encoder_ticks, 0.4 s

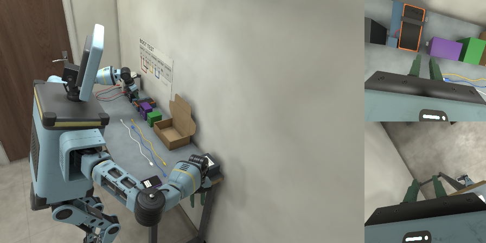R joints 95 74 -86 102 75 -95 133, 421 -502 966, -7 -26 -96, -96 27 0, 36. L joints 73 67 -50 95 71 -80 22, 536 460 1003, 36 -1 -93, -1 -100 0, 22. Torso joints 478. Base. Camera -66 -1022 1907, 47 67 -57, 85 -52 7
3134,2893,1074,3209,2896,966,3567,36,2876,2816,1481,3132,2853,1141,2297,22,478,0,0,2048

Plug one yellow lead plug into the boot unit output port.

3134,2893,1074,3211,2896,965,3569,36,2875,2817,1481,3132,2854,1142,2296,22,478,7,-41,2048
